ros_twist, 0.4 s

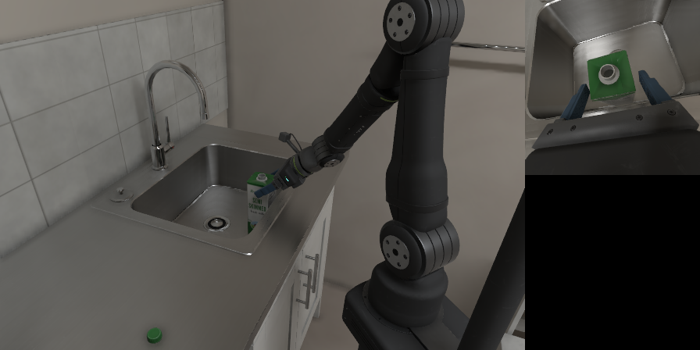R 450 159 205, 53 55 -65, 72 -69 0, 90. Camera -414 509 783, 80 -32 -50, -36 -93 0

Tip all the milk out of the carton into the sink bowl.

twist: {linear: {x: 0.031, y: 0.033, z: -0.048}, angular: {x: 0.00, y: 0.00, z: 0.00}}
gripper: {position: 0.090}
